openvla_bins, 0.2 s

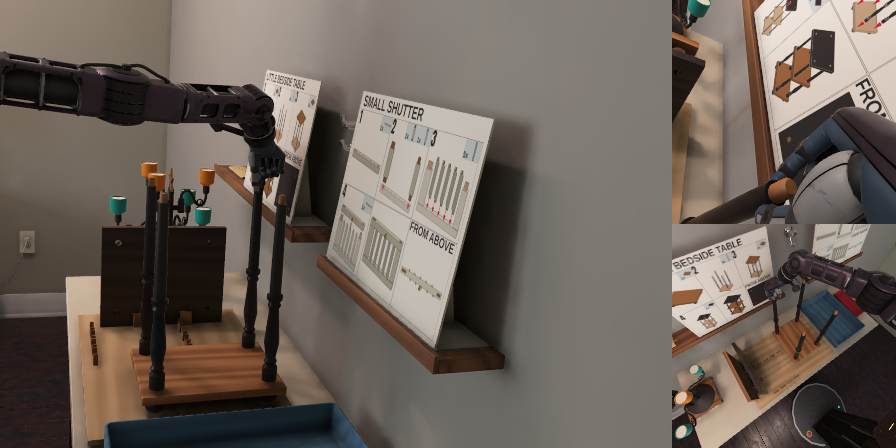R -159 -78 1551, -8 97 23, 26 -20 94, 8, tips 12 23 105, 13 51 106, 5 37 62, -8 34 56, -18 32 50. Base. Camera 707, 9 -97 -23

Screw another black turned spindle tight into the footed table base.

128 128 128 126 149 133 0 129 134 126 128 122 126 128 128 127 128 128 127 128 129 127 128 128 128
